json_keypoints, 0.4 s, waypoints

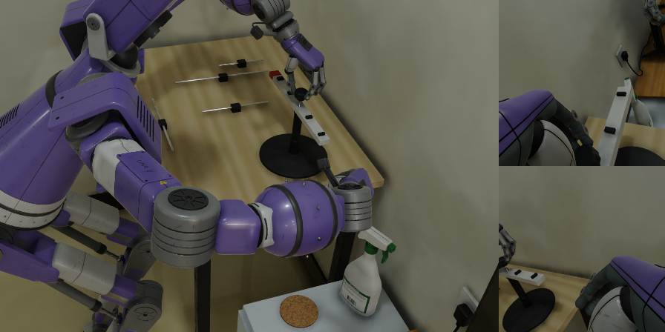R 531 -206 193, -34 66 -67, 89 46 0, 39, tips 15 20 125, 21 74 126, 4 74 125, -12 75 122. L 534 120 206, -1 -1 -100, -87 50 0, 23, tips 15 -26 124, 24 -64 126, 6 -65 125, -10 -43 56. Base. Camera 227 -1075 997, 12 75 -65, 99 -12 5
{"right": {"points": [572.6, -284.6, 273.0, 505.1, -219.4, 192.6, 557.7, -191.9, 192.7], "thumb": [14.8, 19.7, 124.6], "index": [21.2, 74.3, 125.7], "middle": [4.1, 74.0, 125.1], "ring": [-12.4, 74.8, 121.8]}, "left": {"points": [535.3, 120.5, 325.7, 515.5, 130.5, 205.8, 552.9, 108.9, 205.6], "thumb": [15.3, -26.1, 124.4], "index": [24.2, -63.6, 126.0], "middle": [5.9, -65.0, 124.8], "ring": [-9.9, -43.5, 55.6]}, "base": [0.0, 0.0, 0.000]}

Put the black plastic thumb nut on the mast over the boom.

{"right": {"points": [572.6, -284.7, 273.0, 505.0, -219.5, 192.5, 557.7, -191.9, 192.6], "thumb": [14.9, 19.6, 125.0], "index": [20.6, 73.8, 125.8], "middle": [4.1, 74.2, 125.1], "ring": [-12.4, 74.5, 121.7]}, "left": {"points": [534.7, 121.9, 324.2, 521.6, 127.5, 204.2, 545.6, 113.6, 204.2], "thumb": [18.3, -47.9, 117.5], "index": [21.8, -50.2, 121.9], "middle": [5.8, -57.0, 121.7]}, "base": [0.0, -0.2, 0.000]}
